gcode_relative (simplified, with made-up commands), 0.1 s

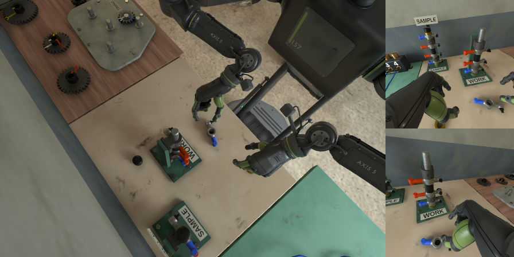R 422 -67 86, 32 39 -87, 77 -64 0, 27, tips 15 18 124, 15 76 125, 6 43 74, -10 41 66, -21 39 60. L 419 98 109, 8 -49 -87, -99 -15 -1, 28, tips 15 -17 124, 15 -77 125, 6 -44 74, -10 -40 66, -21 -39 59. Camera 688 134 796, -27 -26 -93, -78 62 6

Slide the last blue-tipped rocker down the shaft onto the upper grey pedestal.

T1 G91 G1 X-1.8 Y8.8 Z-8.9 A0.0 B0.0 C0.0 S27.0
T2 G91 G1 X-6.9 Y8.6 Z-6.3 A0.0 B0.0 C-4.0 S27.7
